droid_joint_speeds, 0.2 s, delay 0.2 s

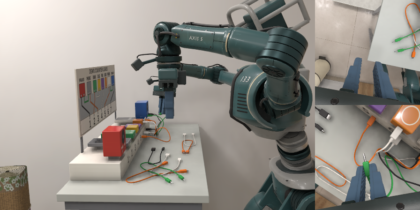R joints 106 72 -95 106 101 -88 -13, 441 -334 137, 12 16 -98, 74 -67 -1, 9. L joints -24 116 47 111 120 -99 39, 364 330 242, 0 0 -100, 0 -100 0, 22. Torso joints 366. Base. Camera 311 1211 392, 10 -99 -14, -100 -9 -3

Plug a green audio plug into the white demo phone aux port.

[-0.06, 0.01, 0.02, -0.41, -0.21, 0.00, 0.73, 1.00, 0.00, 0.00, 0.00, 0.00, 0.00, 0.00, 0.00, 0.80, 0.000, 0.000, 0.000, 0.00]
